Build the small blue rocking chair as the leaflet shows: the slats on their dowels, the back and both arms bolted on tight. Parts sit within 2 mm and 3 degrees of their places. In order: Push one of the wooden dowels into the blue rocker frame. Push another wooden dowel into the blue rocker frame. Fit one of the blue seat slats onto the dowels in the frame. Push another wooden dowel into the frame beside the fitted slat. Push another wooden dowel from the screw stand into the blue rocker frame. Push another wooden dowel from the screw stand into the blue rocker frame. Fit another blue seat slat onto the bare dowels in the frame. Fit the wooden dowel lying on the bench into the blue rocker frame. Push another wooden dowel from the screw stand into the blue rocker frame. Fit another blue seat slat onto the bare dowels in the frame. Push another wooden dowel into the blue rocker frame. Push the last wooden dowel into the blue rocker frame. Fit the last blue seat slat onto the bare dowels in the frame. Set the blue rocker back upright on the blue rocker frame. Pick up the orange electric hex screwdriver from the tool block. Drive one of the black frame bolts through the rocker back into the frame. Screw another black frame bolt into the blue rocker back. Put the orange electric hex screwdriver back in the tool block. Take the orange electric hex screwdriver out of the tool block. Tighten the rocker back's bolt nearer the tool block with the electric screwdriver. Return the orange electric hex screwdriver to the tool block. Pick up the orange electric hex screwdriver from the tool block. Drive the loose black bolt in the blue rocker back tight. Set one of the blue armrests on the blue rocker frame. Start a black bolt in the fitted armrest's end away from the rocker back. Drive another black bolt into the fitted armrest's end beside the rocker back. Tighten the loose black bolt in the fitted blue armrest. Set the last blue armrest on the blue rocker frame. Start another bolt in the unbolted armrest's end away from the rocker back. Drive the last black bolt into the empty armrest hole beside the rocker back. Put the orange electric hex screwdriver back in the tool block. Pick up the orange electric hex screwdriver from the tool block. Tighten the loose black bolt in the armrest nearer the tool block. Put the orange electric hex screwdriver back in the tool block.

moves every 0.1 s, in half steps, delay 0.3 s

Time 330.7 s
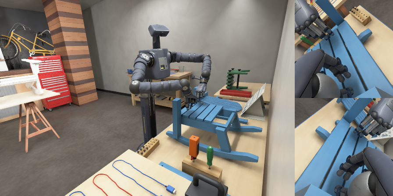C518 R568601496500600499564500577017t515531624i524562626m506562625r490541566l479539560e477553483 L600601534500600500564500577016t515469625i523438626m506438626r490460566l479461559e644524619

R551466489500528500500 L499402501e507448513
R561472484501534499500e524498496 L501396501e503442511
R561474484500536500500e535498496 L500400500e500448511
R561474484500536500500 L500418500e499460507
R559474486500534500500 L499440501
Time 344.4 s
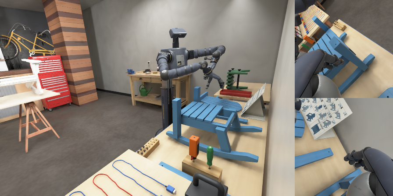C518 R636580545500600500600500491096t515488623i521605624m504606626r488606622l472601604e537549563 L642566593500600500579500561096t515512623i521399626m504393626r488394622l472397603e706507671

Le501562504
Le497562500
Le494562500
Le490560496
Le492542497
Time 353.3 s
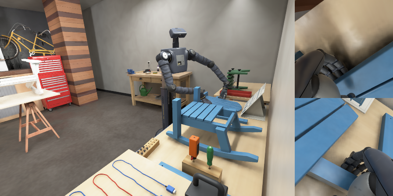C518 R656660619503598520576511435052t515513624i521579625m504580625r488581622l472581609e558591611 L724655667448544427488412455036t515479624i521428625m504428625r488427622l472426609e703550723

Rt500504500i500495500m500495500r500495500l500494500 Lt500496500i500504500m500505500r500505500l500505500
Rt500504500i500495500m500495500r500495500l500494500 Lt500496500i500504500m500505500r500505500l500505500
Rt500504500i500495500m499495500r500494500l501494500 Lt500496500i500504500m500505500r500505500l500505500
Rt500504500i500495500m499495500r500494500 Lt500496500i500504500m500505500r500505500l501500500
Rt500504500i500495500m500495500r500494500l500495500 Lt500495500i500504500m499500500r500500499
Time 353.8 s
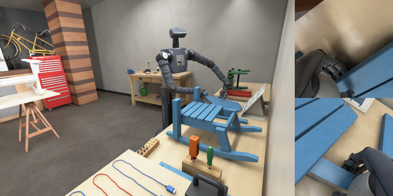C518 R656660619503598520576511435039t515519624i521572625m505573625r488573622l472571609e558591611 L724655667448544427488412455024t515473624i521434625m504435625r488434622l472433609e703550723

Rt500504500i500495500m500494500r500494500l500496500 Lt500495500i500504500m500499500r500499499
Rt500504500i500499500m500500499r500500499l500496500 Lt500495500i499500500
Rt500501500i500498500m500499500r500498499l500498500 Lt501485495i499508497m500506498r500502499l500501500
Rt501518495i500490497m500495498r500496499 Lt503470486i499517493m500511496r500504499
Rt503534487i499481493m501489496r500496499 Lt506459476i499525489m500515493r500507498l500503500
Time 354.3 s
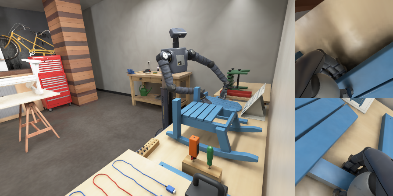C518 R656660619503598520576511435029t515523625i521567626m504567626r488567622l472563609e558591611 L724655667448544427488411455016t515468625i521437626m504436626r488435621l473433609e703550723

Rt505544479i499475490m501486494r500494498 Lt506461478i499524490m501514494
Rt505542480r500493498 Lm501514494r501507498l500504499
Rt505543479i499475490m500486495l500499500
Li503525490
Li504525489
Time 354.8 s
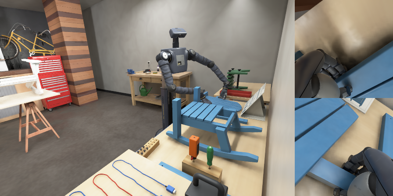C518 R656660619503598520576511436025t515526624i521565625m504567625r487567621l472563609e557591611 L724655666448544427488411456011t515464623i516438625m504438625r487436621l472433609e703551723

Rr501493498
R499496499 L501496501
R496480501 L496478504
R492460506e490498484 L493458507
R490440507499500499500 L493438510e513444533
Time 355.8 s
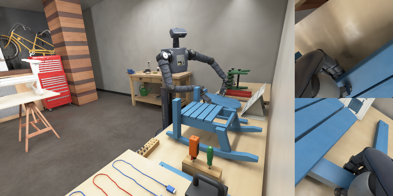C518 R654646621506598518576507436025t514527624i518566625m503567626r487567622l472562609e553591608 L721641669449543426486411457011t515463623i518437625m503438626r487436621l472434609e704537733

R492432506482500479500e476504499 L490408510482498479500
R492432503482500479500e480502497 L490406510482500479500
R492432500482502479500e482502499 L490406507482500479500
R493432499482502479500e482500499 L492406503482500476500
R494426489482502479500e486498494 L492404494480500477500
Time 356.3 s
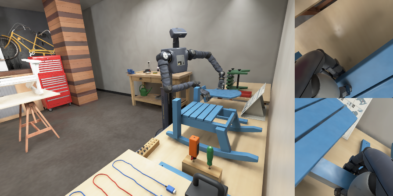C518 R653629621525597502576482437025t514527624i518566625m503567626r487567622l472562609e546592608 L719619671457540419469409472011t515463623i518438625m503438626r487436622l472434609e700519748

R494422480482504479500e487496490 L493400484482500479500i502527488m501516493r501508498
R494420469482504479500e490494484 L494400472483502480500
R494420460483504480500e491492477 L497402460482502482500
R496422451486506483500e496488473 L501408448484504484500
R496424442487508487500 L504412436486504486500
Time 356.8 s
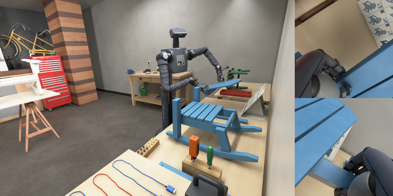C518 R653611617543589485569457441025t514526624i518566625m503567626r487567622l472562609e541591605 L717596668463534414451414487011t515463623i520438625m503438626r487436622l472434609e692504757

R497428435490508490500 L506420426489504489500
R496434431492508492500 L507424419489504492500e518510479
R496434428492508492500 L507426417490506493500
R493434428493508493500e499474459 L508426415492506492500t504465481i500526488m502516492r501509497l500502500
R494434429493508493500e499472459 L507426417492504492500
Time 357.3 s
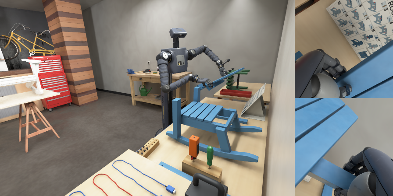C518 R653592601552581472559442444025t514526624i518565625m503567626r487567622l472562609e540587597 L718575650462527412441419500011t515463623i520438625m503437626r487436622l472434609e692502756

R494434429493508493500e500472460 L507426417490504493500
R496434428493508493500e500474463 L508426415490504493500
R496434428492508492500e500472466 L507426417490506493500
R496436428492508492500e500472466 L507426417490506493500
R494436429493508493500e501472467 L506424415490504493500
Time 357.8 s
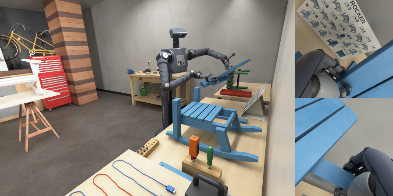C518 R653576581556574463552434445025t514526624i518565625m503566626r487566622l472562609e540580587 L720558627458524412436424510011t514464623i519438625m503437626r487436622l472434609e700514748

R493436428493508493500e503470469 L504424417492504492500
R494434429492508492500e503470469 L503424418492504492500
R494436429492510492500e504470470 L503426418490506493500e522530407
R494436429494508492500e504470473 L503426421490506493500e520516407
R496440436494508492500e504472476 L504430428490504493500e514506412
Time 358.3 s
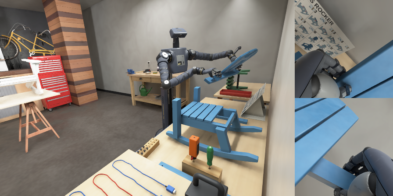C518 R654560561558567454544426448025t514526624i518565625m503566625r487566622l472562609e539573579 L722540604454520414431430520011t514464623i519438625m503438626r487436622l472434609e708531728

R494448446494506494500 L503438438492502494500
R493458459496506496500 L501448453494502494500
R493466470496504496500 L497458469
R494480489r500495499 L499472487
R494490500 L499486501497498500500
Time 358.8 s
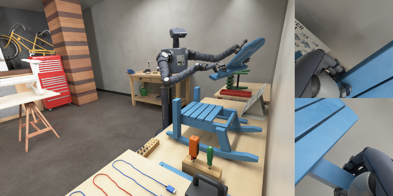C518 R654547544559561447536421450025t514526624i518565625m503566625r487566621l472562609e540566573 L723526585450517415429436529011t514464623i519438625m503438626r487436622l472434609e711534705

R494494506
hold
hold
R493494504503502500500 L496490507 B500500496
B500500489
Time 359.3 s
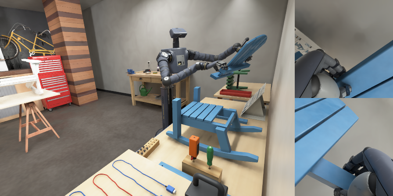C518 R654545542560559446535420452025t514526624i518565625m503566625r487566622l472562609e540565572 L724524582450517415428437530011t514464623i519438625m503438626r487436622l472434609e711534702

B500500480
R492496503 Lt504465482i501527487l500503500 B500500471
R490496501 L494490503 B500500463
L493490501 B500500456
Li499525488l500504500 B500500449
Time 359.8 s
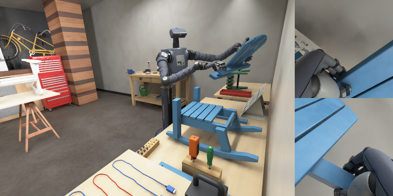C518 R647544538556559443533420449025t514526624i518565625m503566625r487566622l472562609e535565574 L718523575446516417430437533011t514464623i519438625m503438626r487436622l472434609e712534695

L494490506500500500500 B500500443
R492494506 Li498524489 B500500437
R492494506 Lt505464481i494521491l501504499 B500500431
L496492504i496522490 B500500426
Lt509464481i502527487l504505499 B500500423
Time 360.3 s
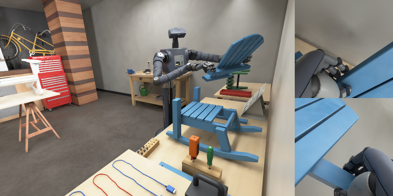C518 R617545527544559433522420444025t514526624i518565625m503566625r487566622l472562609e514565584 L694523549430517430438436546011t514465624i524439625m504438626r487436622l472435609e711533668

R493494507500502500500 Lt509464481i499525488l504503499 B500500420
Rt505543479r500494498 Li497523489r500508497 B500500417
L497490508 B500500415
Lt509464481l502502500 B500500415
R496492507 B500500415
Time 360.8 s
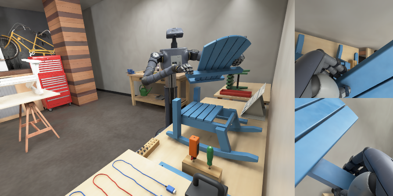C518 R569545521523559423505420440025t514526624i518565625m503566625r487566622l472562609e488565605 L650524520413517453454437562011t512465623i523439625m504438626r487437622l472435609e701534630

B500500415
B500500417
B500500420
R501492510 Lt510464481i497524489 B500500424
B500500428
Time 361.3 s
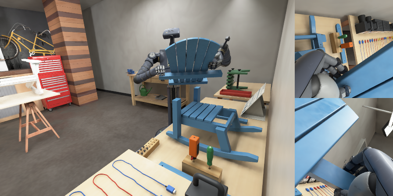C518 R519545531498559420486420441025t514525624i517565625m503566625r486566622l472562609e467565636 L595523505403517482475437573011t512464623i523439625m504438626r487437622l472434609e678534594

B500500433
L507492507t513464481i504527487 B500500438
R504492507 B500500444
B500500451
Lt512464481i500525488l500503500 B500500459
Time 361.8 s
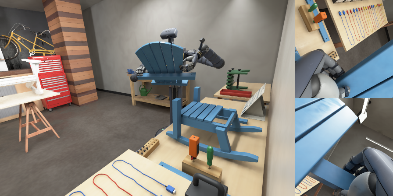C518 R481545550478560423472420447025t513525624i517565625m503566625r486566622l472562609e458565665 L548523506402516507495437577011t511464623i517438625m503438625r486437622l472434609e651534570

B500500466
R506492506 L508490503 B500500474
B500500482
R507492504 L511490503t513464481l500504499 B500500491
L510492504 B502500497
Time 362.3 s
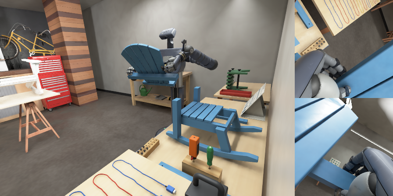C518 R463545565466560427464420451025t513525624i517565625m503566625r486566622l472562609e457565682 L522523512404517522507437577011t512464623i520438625m504438625r487437622l473434609e633534560

B507500500
B514500501
B521500501
R496498501 B529500500
B536500500
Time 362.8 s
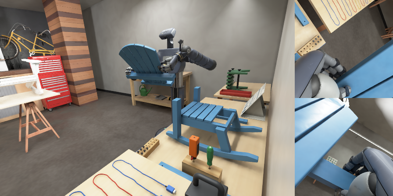C518 R460544565465559428464420452025t513525624i517565625m503566625r486566622l472562609e455565682 L519523511404516523508437577011t512465623i520438625m504438625r487437622l472435609e630534557

Lt514464480l499503500 B543500501
B549500501
B554500501
B559500500
B563500501
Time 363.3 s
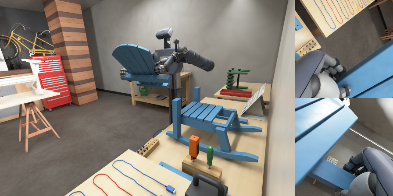C518 R448545549465560428464420452025t513525624i517565625m503566625r486566622l472562609e443565666 L507523495404516523508437577011t513464623i520438625m504438625r487437622l472435609e618534542

B566500501
B569500501
B571500500
R503492506499500499500 B572500500
B572500501
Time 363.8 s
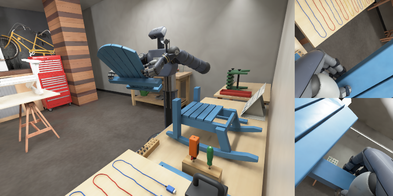C518 R427545522466560428464420452025t513525624i517565625m503566625r486566622l472562609e422565639 L487523467404516523508437577011t513464623i520438625m504438625r487437622l472435609e598534515

R501494507 B571500501
B569500501
B567500501
B565500501
L506490506 B561500500
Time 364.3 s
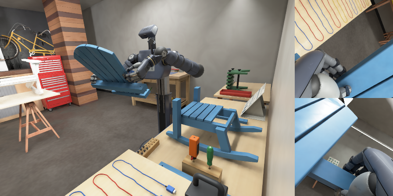C518 R404545491466560427463420452025t513525624i517565625m503566625r486566622l472562609e400565608 L464524437404517523507437577011t513464623i520438625m504438625r487437622l472435609e575534485

B556500500
Li500526488l499504499 B551500500
R506490511 B545500501
B539500501
B532500501
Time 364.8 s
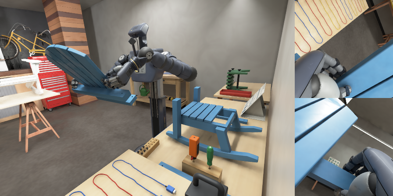C518 R385545465466560427464420452025t513525624i517565625m503566625r486566622l472562609e380565583 L445524411404517523507437577011t513464623i520438625m504438625r487437622l472435609e556534460

B525500500
B518500500
B510500500
hold
B500500505
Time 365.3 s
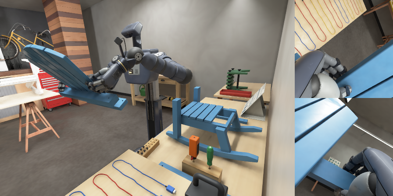C518 R376545453467560427464420451025t513525624i517565625m503566625r486566622l472562609e371565570 L435524398404517522507437577011t514464623i521438625m504438625r487437622l472436609e546534447

B500500511
B500500520
B500500526
R506494503 L508494500 B500500533
B500500540
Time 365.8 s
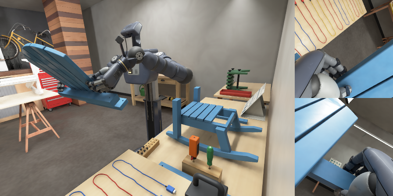C518 R379545450469559426465420451025t513525624i517565625m503566625r486566622l472562609e370565566 L440523397403516520505437578011t514464623i521439625m504439625r487437622l472436609e550534448

L508490506500496500500 B500500546
B500500552
R503492506 B500500557
L506492506 B500500562
R503492506500500500500 B500500567
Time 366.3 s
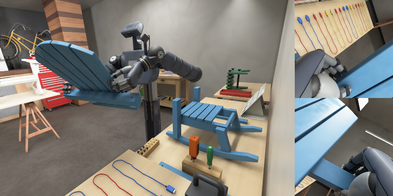C518 R399545434480560422473420446025t513525624i517565625m503566625r486566622l472562609e373565548 L468523392401516504493437578011t514464623i521438625m504439625r487437622l472436609e568534459

R503492508 L507490507 B500500571
B500500575
B500500579
R500492508t506544479m500488495r501495499 B500500582
B500500584
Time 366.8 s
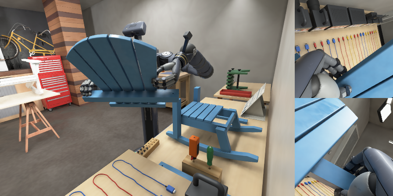C518 R436545416501560420488420441025t513525624i517565625m503566625r486566622l472562609e382565520 L513523392404516479474437573011t514464623i521438625m504439625r487437622l472436609e594534483

B500500585
R499492510 B500500586
B500500587
L500490508 B500500587
B500500586
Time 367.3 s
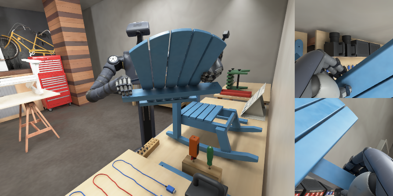C518 R487545408525560424507420440025t513526624i517565625m502566625r486566622l472562609e403565490 L567523409415516451452437562011t514464623i521438625m504439625r487437622l472436609e616534520

B500500584
B500500583
B500500581
B500500577
B500500573
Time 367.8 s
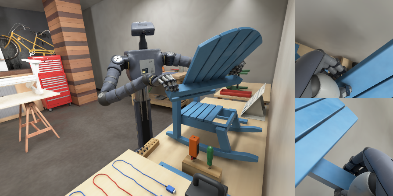C518 R538545416547560435525420445025t513526624i517565625m502566625r486566622l472562609e433565468 L614523442434516427436437544011t514464623i521438625m504439625r487437622l472436609e625534562

B500500569
B500500565
B500500560
R490492501 L494492503 B500500555
B500500549
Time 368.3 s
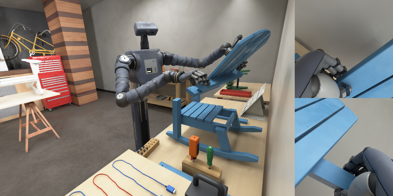C518 R577545435563560450539420453025t513526624i517565625m502566625r486566622l472562609e462565457 L644523480456516412426437525011t514464623i521438625m504439625r487437622l472436609e623534599

B500500543
L494490503 B500500536
L493490501 B500500530
R489494500 B500500523
Lt513463480l500503500 B500500516
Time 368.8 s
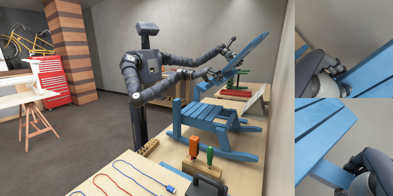C518 R600545452571560462546420461025t513526624i517565625m502566625r486566622l472562609e482565454 L657524508472516405423437512011t514464623i521438625m504439625r487437622l472436609e616534622

R490494499 L493490501 B500500508
hold
hold
hold
L496492504
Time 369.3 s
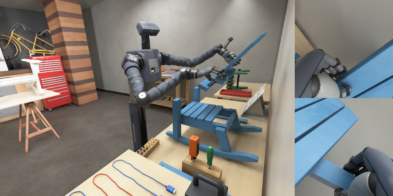C518 R605545458572560466548420463025t513526624i517565625m502566625r486566622l472562609e488565454 L660523517477516404423437508011t514464623i521438625m504439625r487437622l473435609e613534628

R493492504500502500500
L497492506500498503500
hold
hold
R492494503500500500500 L494492503500500500500
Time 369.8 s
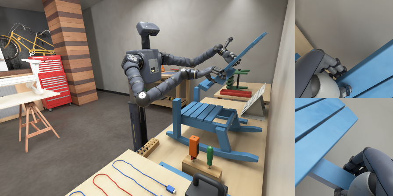C518 R605545458572560465548420463025t513526624i517565625m502566625r486566622l472562609e488565454 L660523516477516404423437508011t514464623i521438625m504439625r487437622l473435609e614534628

R493500504e500506500 L494500503e500506500
R493516504e501522499 L493516504e500522500
R494532503e501538501 L494532506e500536500
R494544503e499546501 L496544504e499544501
R496544501e499546501 L497544503e499542501
